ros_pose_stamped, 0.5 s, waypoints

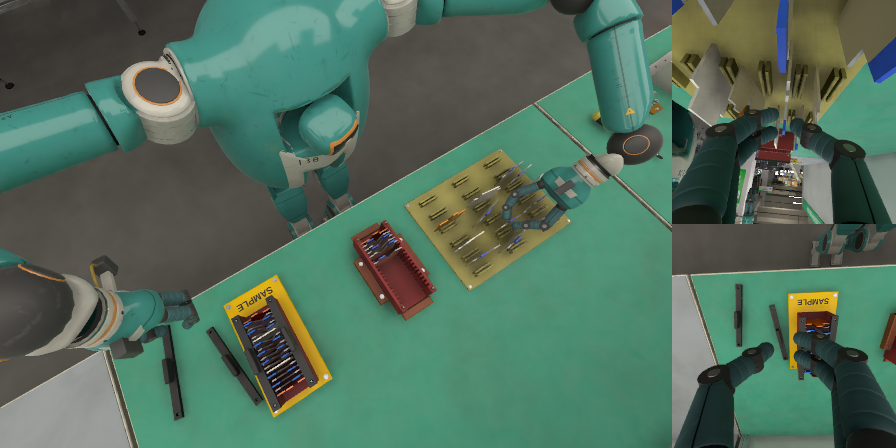R 342 -389 236, 0 0 -100, 0 100 0, 21, tips 0 -20 145, 12 18 147, -12 18 147. L 488 291 69, -5 -65 -76, 100 -1 -5, 12, tips 0 15 145, 12 -14 146, -12 -14 147. Base. Camera 500 -175 713, -32 17 -93, 53 85 -3
right_pose: {position: {x: 0.3416, y: -0.3892, z: 0.2359}, orientation: {x: -0.001, y: -1.000, z: 0.000, w: 0.002}}
right_gripper: {position: 0.0213}
right_thumb: {thumb_x: 0.0000, thumb_y: -0.0200, thumb_z: 0.1454}
right_index: {index_x: 0.0115, index_y: 0.0184, index_z: 0.1467}
right_middle: {middle_x: -0.0115, middle_y: 0.0184, middle_z: 0.1467}
left_pose: {position: {x: 0.4880, y: 0.2909, z: 0.0686}, orientation: {x: 0.661, y: 0.667, z: -0.262, w: 0.224}}
left_gripper: {position: 0.0119}
left_thumb: {thumb_x: 0.0000, thumb_y: 0.0151, thumb_z: 0.1450}
left_index: {index_x: 0.0115, index_y: -0.0137, index_z: 0.1465}
left_middle: {middle_x: -0.0115, middle_y: -0.0141, middle_z: 0.1465}
base: {forward: 0.0000, left: 0.0000, turn_left: 0.000}

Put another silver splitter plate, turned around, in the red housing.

right_pose: {position: {x: 0.3415, y: -0.3893, z: 0.2359}, orientation: {x: -0.001, y: -1.000, z: 0.000, w: 0.002}}
right_gripper: {position: 0.0216}
right_thumb: {thumb_x: 0.0000, thumb_y: -0.0199, thumb_z: 0.1450}
right_index: {index_x: 0.0115, index_y: 0.0190, index_z: 0.1462}
right_middle: {middle_x: -0.0115, middle_y: 0.0190, middle_z: 0.1462}
left_pose: {position: {x: 0.4879, y: 0.2908, z: 0.0672}, orientation: {x: 0.660, y: 0.667, z: -0.262, w: 0.225}}
left_gripper: {position: 0.0024}
left_thumb: {thumb_x: 0.0000, thumb_y: 0.0101, thumb_z: 0.1455}
left_index: {index_x: 0.0115, index_y: -0.0076, index_z: 0.1465}
left_middle: {middle_x: -0.0115, middle_y: -0.0080, middle_z: 0.1466}
base: {forward: -0.0001, left: 0.0000, turn_left: 0.000}
